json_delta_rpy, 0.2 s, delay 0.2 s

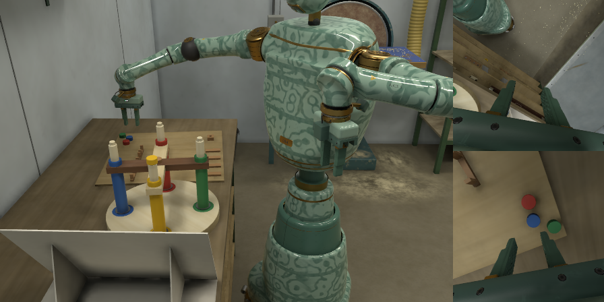R 415 -656 86, 0 0 -100, 68 -73 0, 40. L 377 371 295, -1 1 -100, 31 95 1, 44. Base. Camera 1087 909 769, -54 -71 -45, -79 61 -2

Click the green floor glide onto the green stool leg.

{"left": {"grip": 0.41}, "base": {"forward": -13.3, "left": -28.0, "turn_left": 1.9}}
